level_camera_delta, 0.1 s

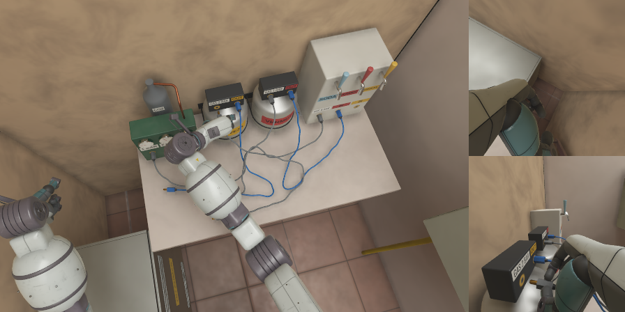R -48 1031 551, 9 77 63, 96 -24 15, 5, tips 24 36 135, 27 67 137, 8 56 79. L -556 939 256, 4 58 81, 36 -77 53, 16, tips 24 -32 133, 25 -84 135, 9 -54 93. Base. Camera 1243, 0 93 37, 100 0 0

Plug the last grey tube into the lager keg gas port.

R500500500500500500495t502517491i503483489m500501497 L500501500t500500500i500500500m500500500 B500500500
